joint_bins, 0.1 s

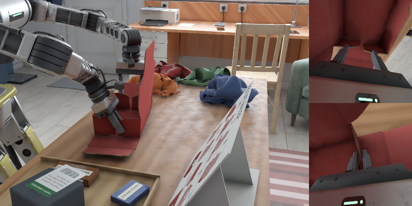R joints 80 27 -114 109 39 -72 107, 447 -93 35, 50 -6 -87, -12 -99 0, 14. L joints 72 34 -84 92 76 -87 -43, 464 142 86, 0 0 -100, -99 17 0, 68. Torso joints 418. Base. Camera 579 -1168 534, -2 93 -35, 100 2 1

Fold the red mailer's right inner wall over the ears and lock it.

128 128 128 128 128 128 128 1 128 128 128 128 128 128 128 160 128 128 128 128
